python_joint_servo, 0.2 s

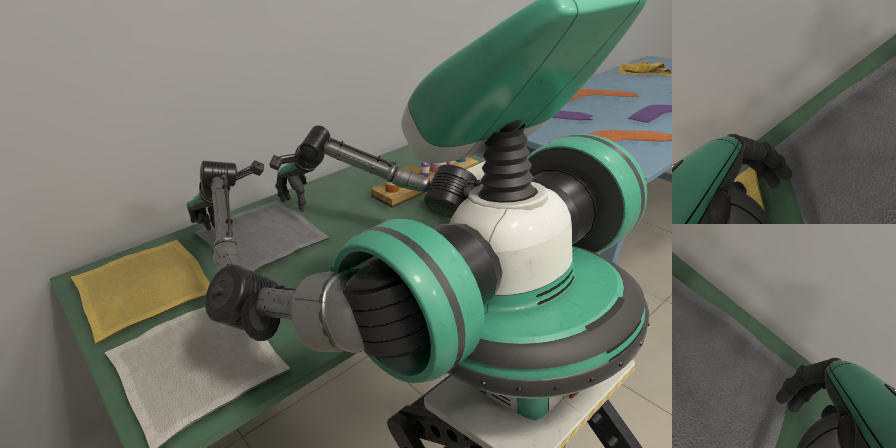R joints 75 4 -41 55 20 -76 31, 725 -55 68, -1 -1 -100, 100 0 -1, 60, tips 15 9 124, 24 84 125, 6 84 126, -10 40 66, -21 39 59. L joints 73 19 -41 63 31 -74 25, 728 164 69, 0 0 -100, -100 0 0, 59, tips 15 -10 124, 24 -84 126, 6 -84 125, -10 -40 66, -21 -39 60. Torso joints 186. Base. Camera -251 535 694, 68 -51 -53, -62 -79 -4
right.servo_j([1.313, 0.063, -0.711, 0.967, 0.355, -1.321, 0.538])
right.gripper.move(0.060)
right.move_thumb(0.015, 0.009, 0.124)
right.move_index(0.024, 0.084, 0.125)
right.move_middle(0.006, 0.084, 0.126)
right.move_ring(-0.010, 0.040, 0.066)
right.move_little(-0.021, 0.039, 0.059)
left.servo_j([1.280, 0.327, -0.717, 1.102, 0.542, -1.291, 0.443])
left.gripper.move(0.059)
left.move_thumb(0.015, -0.010, 0.124)
left.move_index(0.024, -0.084, 0.126)
left.move_middle(0.006, -0.084, 0.125)
left.move_ring(-0.010, -0.040, 0.066)
left.move_little(-0.021, -0.039, 0.060)
torso.move(0.186)
base.move(0.000, 0.000, 0.000)

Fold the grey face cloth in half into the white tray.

right.servo_j([1.318, 0.052, -0.710, 0.927, 0.352, -1.285, 0.533])
right.move_thumb(0.015, 0.010, 0.124)
right.move_ring(-0.010, 0.040, 0.065)
left.servo_j([1.283, 0.313, -0.721, 1.065, 0.535, -1.262, 0.436])
left.move_index(0.024, -0.083, 0.126)
left.move_middle(0.006, -0.083, 0.125)
